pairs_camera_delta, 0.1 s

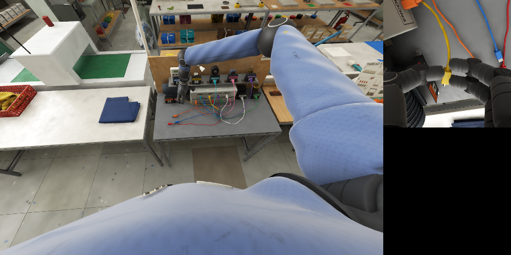R -75 -219 1023, -11 47 87, -26 83 -49, 6, tips 0 -15 158, 15 11 160, -15 14 160. Base. Camera 879, 0 -52 -85

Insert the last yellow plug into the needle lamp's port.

position x=+17 y=-11 z=-12 rotation rx=+0.0 ry=+4.8 rz=+8.0 grip=-6 thumb thumb_x=+0 thumb_y=+15 thumb_z=-9 index index_x=+0 index_y=-11 index_z=-6 middle middle_x=+0 middle_y=-13 middle_z=-7 | base forward=+0 left=+0 turn_left=+0.0
